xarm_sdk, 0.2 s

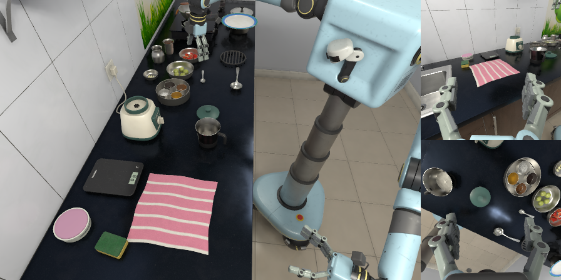R 364 -527 366, 2 -11 -99, -13 -99 11, 104. L 604 271 211, 36 -93 -7, -93 -35 -12, 104. Camera 940 308 941, -41 -52 -75, -79 62 0
right.set_servo_cartesian([364.0, -527.3, 366.2, 173.8, -1.9, -7.4])
right.set_gripper_position(850)
left.set_servo_cartesian([603.6, 271.5, 210.6, -119.8, -81.8, -129.4])
left.set_gripper_position(850)

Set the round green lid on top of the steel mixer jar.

right.set_servo_cartesian([368.0, -523.2, 297.7, 170.2, -6.2, -12.7])
left.set_servo_cartesian([603.5, 271.3, 210.7, -119.4, -81.8, -129.9])
